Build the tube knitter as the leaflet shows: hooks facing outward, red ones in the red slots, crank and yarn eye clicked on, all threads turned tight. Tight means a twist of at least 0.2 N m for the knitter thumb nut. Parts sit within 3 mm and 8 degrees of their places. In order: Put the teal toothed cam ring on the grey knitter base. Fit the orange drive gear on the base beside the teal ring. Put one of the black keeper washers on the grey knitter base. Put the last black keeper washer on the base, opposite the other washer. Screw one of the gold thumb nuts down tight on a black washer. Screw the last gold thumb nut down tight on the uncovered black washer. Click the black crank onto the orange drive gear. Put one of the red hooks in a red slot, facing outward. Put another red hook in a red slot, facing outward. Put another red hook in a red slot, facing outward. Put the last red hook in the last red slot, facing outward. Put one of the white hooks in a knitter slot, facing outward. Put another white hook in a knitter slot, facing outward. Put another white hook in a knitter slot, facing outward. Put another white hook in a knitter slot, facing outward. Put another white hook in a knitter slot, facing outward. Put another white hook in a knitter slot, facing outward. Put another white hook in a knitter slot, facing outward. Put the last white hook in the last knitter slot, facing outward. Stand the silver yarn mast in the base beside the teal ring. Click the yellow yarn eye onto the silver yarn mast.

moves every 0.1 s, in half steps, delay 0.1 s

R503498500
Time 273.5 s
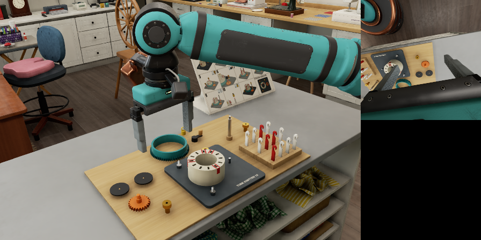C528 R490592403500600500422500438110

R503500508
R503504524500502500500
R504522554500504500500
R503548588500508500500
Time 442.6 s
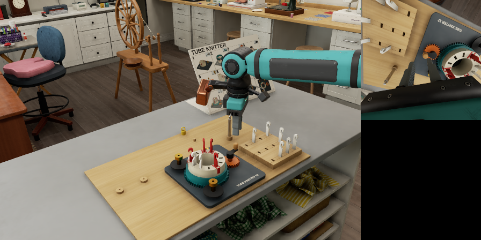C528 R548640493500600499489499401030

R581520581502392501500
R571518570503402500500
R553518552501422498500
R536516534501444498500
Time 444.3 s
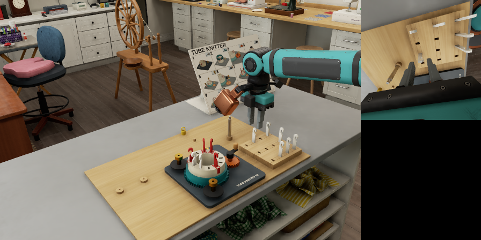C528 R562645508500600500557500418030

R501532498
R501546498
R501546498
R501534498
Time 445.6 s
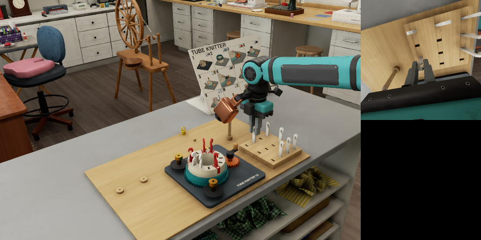C528 R562650508499600500556500417014

R480444483500540500500
R457436470498568499500
R427434450500592500500
R405436436500604500500
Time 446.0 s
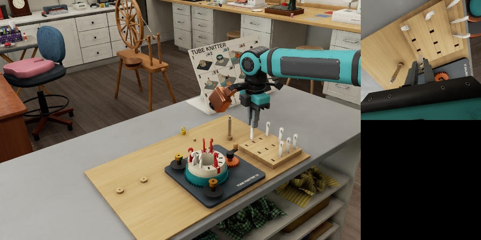C528 R556641504500600500528500404014

R391440424500610500500
R387440423500614500500
R386440421500616500500
R386442421500616500500
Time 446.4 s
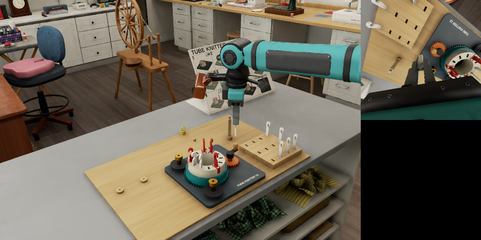C528 R535630491501600500457500410014

R386442421502614501500
R388442421500614503500
R390444422500612503500
R399448428499608502500
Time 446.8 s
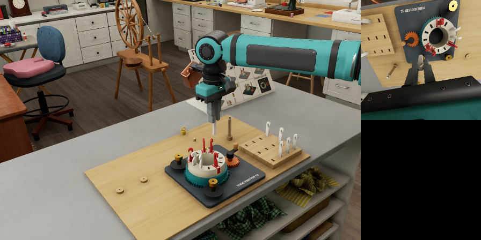C528 R519622480500600501415500447014

R409462437498600499500
R433492452498592499500
R455528469500588500500
R479566484499586502500
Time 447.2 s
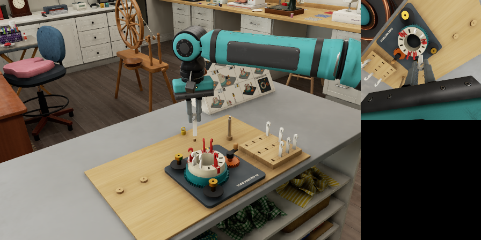C528 R505621470501600500400501505014

R492584493499580502500
R501578498500564500500
R503556500500546500500
hold
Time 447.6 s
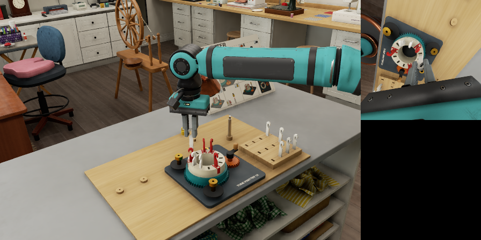C528 R504633470500600500408500540014

R503510500
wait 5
R504496501
hold
hold
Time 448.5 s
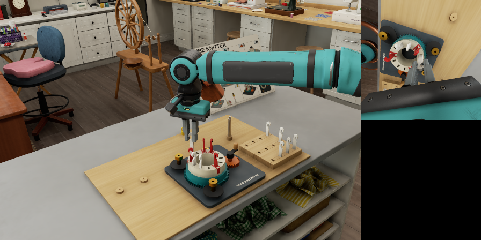C528 R504634470500600500409500542014

hold
R506504500
R507512498
R507526498
R504538498
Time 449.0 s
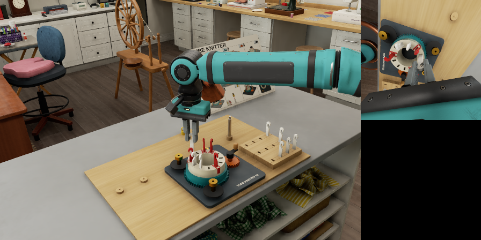C528 R505635470500600500409500542014

R503546500
R503550500
R503548500
R503542500
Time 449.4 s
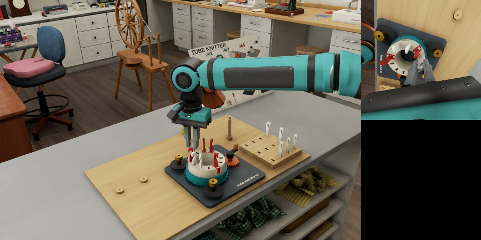C528 R505643470500600500409500542014

R503528500
R503518500
R503508500
R503500500
R503498500
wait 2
R503498500502500501510
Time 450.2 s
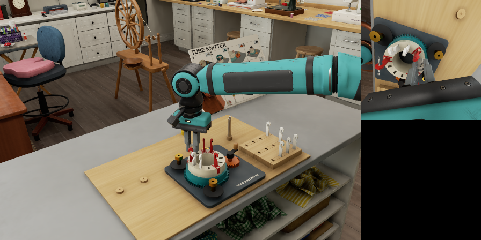C528 R505644470500600499409500542014

R503498500502500501509
hold
hold
R503494500
R503476500
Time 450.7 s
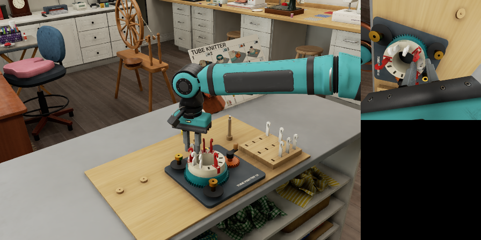C528 R505644470500600500409500542023

R503452500
R504422498
R510402501500498500500
R533416505500488500500
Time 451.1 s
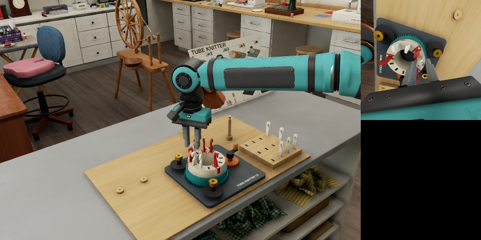C528 R505636470500600500409500542023

R562446511500476500500
R603486518500460500500
R635512522500448500496
R658528526500438500500
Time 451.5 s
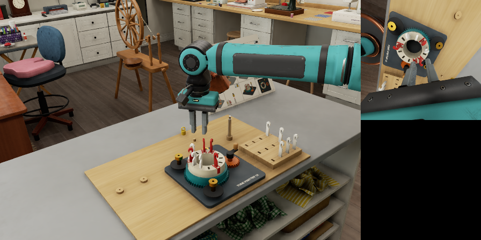C528 R516628472500600500404500528023

R665534527500434500500
R666536528500434500500
R666538528501434498500
R666538528501434498500
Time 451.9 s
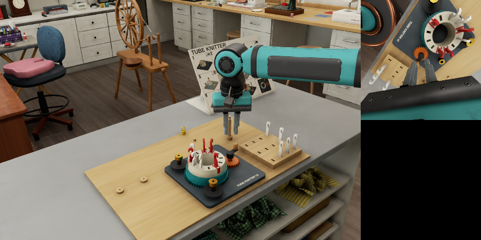C528 R546635477499600499401499487019

R665538527501434498500
R655534526503438500500
R638532522503446500500
R602530517501460498500
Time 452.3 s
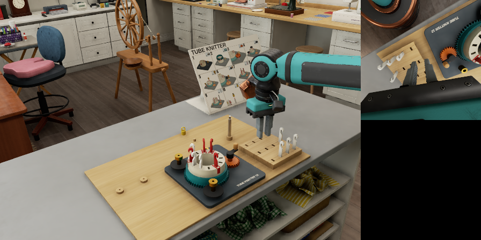C528 R571641482499600500412499453019

R566526510501474498500
R532518506
hold
hold
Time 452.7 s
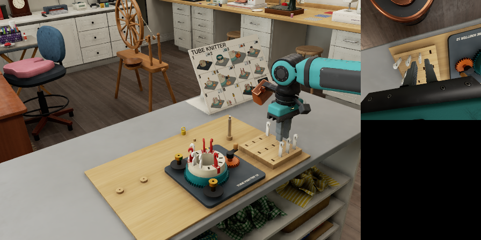C528 R579645483500600500418500443019

hold
R501498498
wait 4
R500500497
hold
hold
R501498498
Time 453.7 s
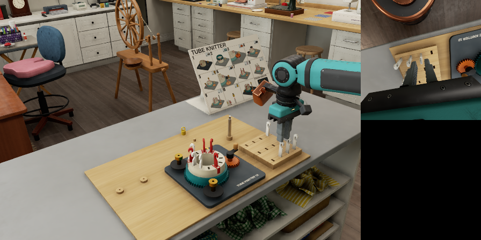C528 R579645483500600500418500443019

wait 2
R500508500
R500520500
R500528500
R500528500
R500522500
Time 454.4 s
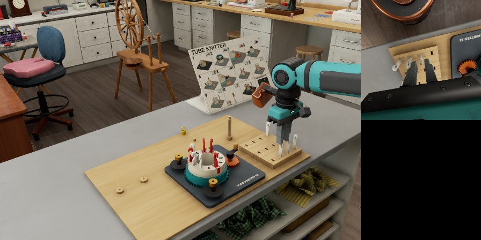C528 R579649483500600500418500443019

R501514498500500500481
hold
hold
hold
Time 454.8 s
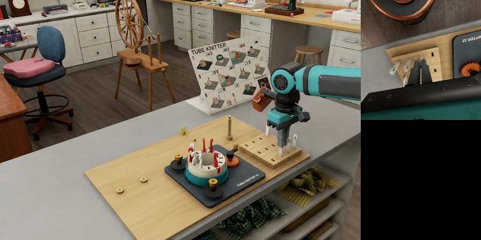C528 R579651483500600500418500443004

R503496500
R503482500
R501460498
R498428499
R491404495500502500500
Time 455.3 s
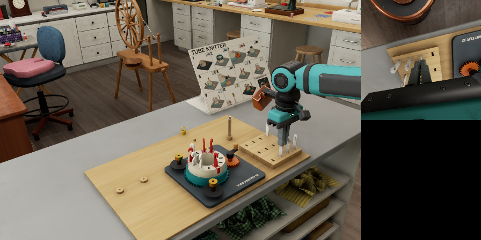C528 R579647483500600500418500443004

R469404484500506500500
R441416470500514500500
R409434452500522500500
R386444443500528500500
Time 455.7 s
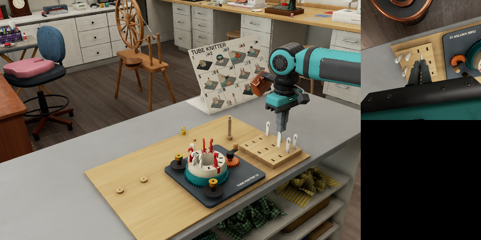C528 R571631480500600501414501449004

R371450435499530502500
R367450434499532502500
R365452433499532502500
R366452431499532502500
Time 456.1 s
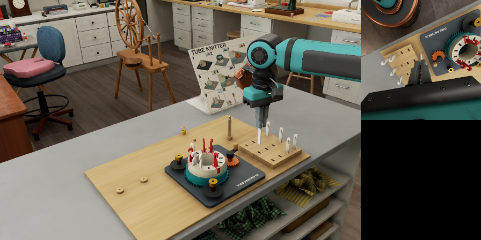C528 R553624471501600501407501462004

R364452431499532502500
R368452432499532502500
R377458438499530502500
R394470445499526502500
